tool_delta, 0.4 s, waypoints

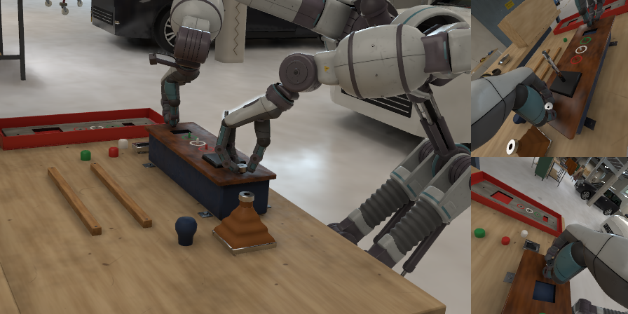R -147 483 1789, -1 100 0, -28 0 96, 15, tips 22 40 153, 30 74 154, 5 75 154. L 46 483 1435, -1 100 -1, 98 0 -20, 14, tips 22 -39 153, 31 -74 155, 5 -74 154. Base. Camera 606, 2 31 95, 100 -6 0

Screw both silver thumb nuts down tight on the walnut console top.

R499502500500500553486t502523492i499485494m501493497 L498499500500501552486t502476492i499515494m501507497 B500500500
